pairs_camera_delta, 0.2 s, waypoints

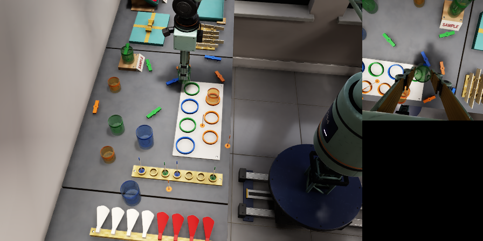R 14 -212 1405, -2 54 84, 11 -84 54, 54. Base. Camera 1979, 0 -55 -84

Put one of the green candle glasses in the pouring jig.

position x=+32 y=+31 z=-9 rotation rx=-0.7 ry=+0.9 rz=-0.7 grip=-5 | base forward=+0 left=+0 turn_left=+0.0
